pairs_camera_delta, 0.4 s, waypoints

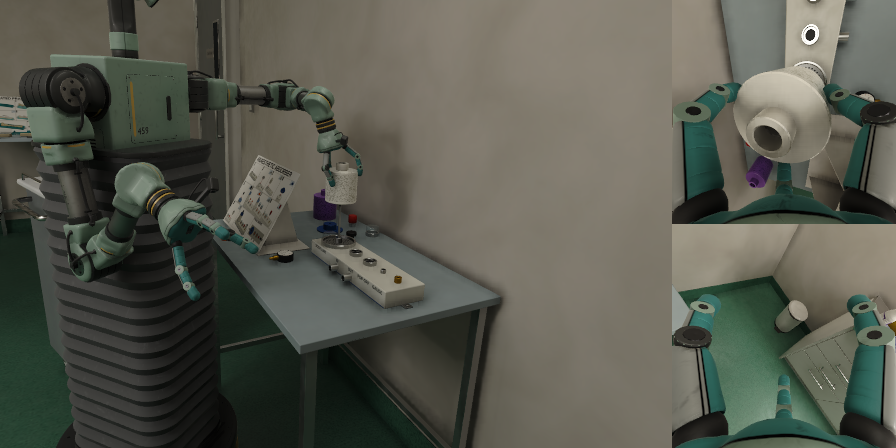R -204 63 823, 75 60 -27, -46 19 -87, 142, tips 0 -82 147, 71 41 147, -71 41 147. L 17 -149 1434, 29 92 27, -50 38 -77, 95, tips 0 55 146, 49 -28 147, -47 -27 147. Base. Camera 547, 5 -96 -29

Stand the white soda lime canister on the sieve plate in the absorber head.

R: position x=+0 y=+0 z=+0 | L: position x=-5 y=+76 z=+23 rotation rx=-0.1 ry=+0.0 rz=-0.1 grip=-15 thumb thumb_x=+0 thumb_y=-22 thumb_z=-3 index index_x=-30 index_y=+17 index_z=-5 middle middle_x=+31 middle_y=+15 middle_z=-6 | base forward=+0 left=+0 turn_left=+0.0
